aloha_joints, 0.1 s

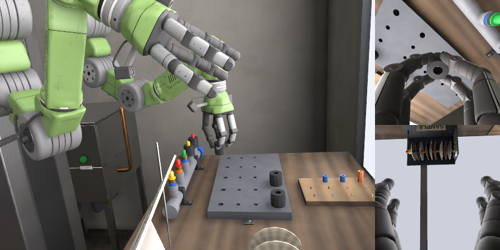R joints 30 -4 55 99 67 -123 -62, 568 -363 367, 82 0 -57, 0 100 0, 126, tips 18 -74 147, 18 74 147, -18 74 147, -18 -74 147. L joints -20 5 45 70 107 163 78, 507 38 120, 1 -1 -100, -66 75 -1, 6, tips 19 11 145, 18 -11 145, -18 -11 145, -18 12 145. Torso joints 724. Base. Camera 613 -794 409, -22 94 -26, 97 20 -10
[-0.356, 0.080, 0.777, 1.216, 1.863, 2.845, 1.362, 0.05, 0.019, 0.011, 0.145, 0.018, -0.011, 0.145, -0.018, -0.011, 0.145, -0.018, 0.012, 0.145, 0.530, -0.065, 0.966, 1.732, 1.173, -2.140, -1.084, 1.00, 0.018, -0.074, 0.147, 0.018, 0.074, 0.147, -0.018, 0.074, 0.147, -0.018, -0.074, 0.147, 0.724, 0.000, 0.000, 0.000]

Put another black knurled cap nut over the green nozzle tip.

[-0.376, -0.239, 1.144, 1.168, 1.813, 2.895, 1.692, 0.00, 0.018, 0.001, 0.141, 0.018, 0.004, 0.139, -0.018, 0.004, 0.138, -0.018, -0.004, 0.138, 0.529, -0.064, 0.965, 1.732, 1.170, -2.138, -1.084, 1.00, 0.018, -0.074, 0.147, 0.018, 0.074, 0.147, -0.018, 0.074, 0.147, -0.018, -0.074, 0.147, 0.724, 0.000, 0.000, 0.000]
